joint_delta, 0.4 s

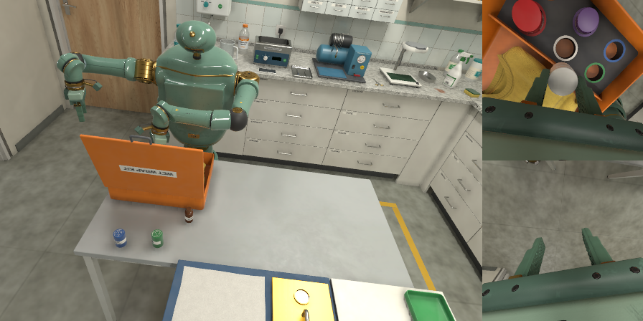R joints 133 89 -102 120 -130 136 -128, 364 -430 246, 1 0 -100, 94 33 1, 59. L joints 97 0 -90 92 110 -95 -123, 430 -119 129, 8 -20 -98, -91 -42 1, 41. Torso joints 271. Base. Camera 1436 226 941, -79 2 -62, -6 99 11

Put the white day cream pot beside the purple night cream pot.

R500501500499500500500500 L497489501483498501493490 B500500500
